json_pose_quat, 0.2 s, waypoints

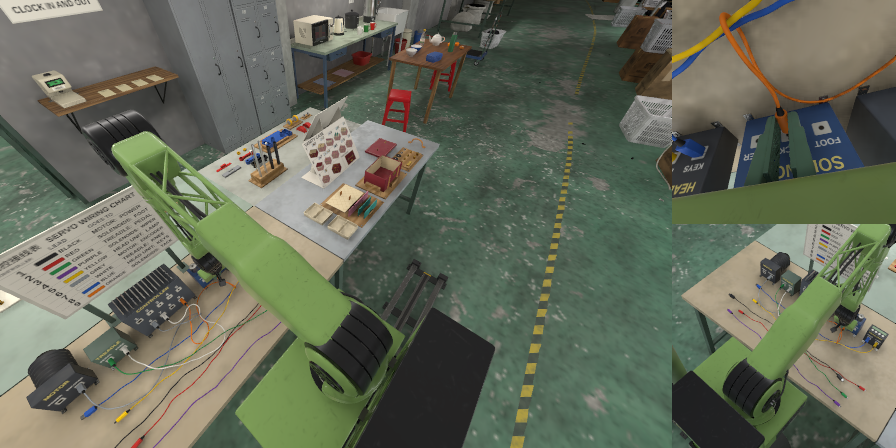R 767 13 41, 33 1 -94, -4 100 0, 12. Base. Camera -12 133 1062, 40 -52 -75, -79 -61 0
{"arm": {"position": [0.767, 0.013, 0.041], "rotation": [0.170, -0.019, 0.985, 0.003], "gripper": 0.012}, "base": [0.000, 0.000, 0.000]}

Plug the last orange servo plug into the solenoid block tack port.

{"arm": {"position": [0.772, 0.013, 0.041], "rotation": [0.167, -0.019, 0.986, 0.003], "gripper": 0.000}}
